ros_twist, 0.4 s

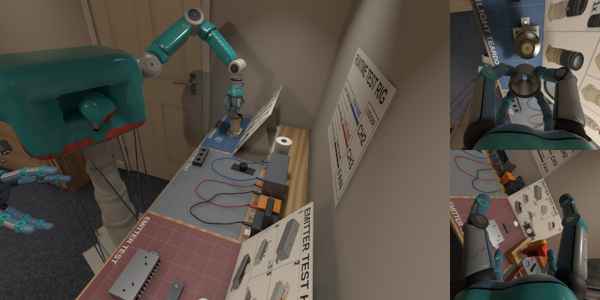R 465 -223 311, 60 72 -34, 79 -60 12, 126, tips 0 -73 123, 72 0 123, 0 72 123, -72 0 123. L 240 630 171, 0 -1 -100, 44 90 -1, 45, tips 0 29 123, 29 0 122, 0 -29 123, -29 0 122. Base. Camera 911 -223 664, -52 63 -58, 74 67 5

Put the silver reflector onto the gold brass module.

right_twist: {linear: {x: 0.000, y: 0.000, z: 0.000}, angular: {x: 0.00, y: 0.00, z: 0.00}}
right_gripper: {position: 0.126}
right_thumb: {thumb_x: 0.000, thumb_y: 0.000, thumb_z: 0.000}
right_index: {index_x: 0.000, index_y: 0.000, index_z: 0.000}
right_middle: {middle_x: 0.000, middle_y: 0.000, middle_z: 0.000}
right_ring: {ring_x: 0.000, ring_y: 0.000, ring_z: 0.000}
left_twist: {linear: {x: -0.025, y: 0.088, z: -0.059}, angular: {x: 0.01, y: 0.01, z: 0.05}}
left_gripper: {position: 0.030}
left_thumb: {thumb_x: 0.000, thumb_y: 0.000, thumb_z: 0.000}
left_index: {index_x: 0.000, index_y: 0.000, index_z: 0.000}
left_middle: {middle_x: 0.000, middle_y: 0.000, middle_z: 0.000}
left_ring: {ring_x: 0.000, ring_y: 0.000, ring_z: 0.000}
cmd_vel: {linear: {x: 0.000, y: 0.000}, angular: {z: 0.000}}
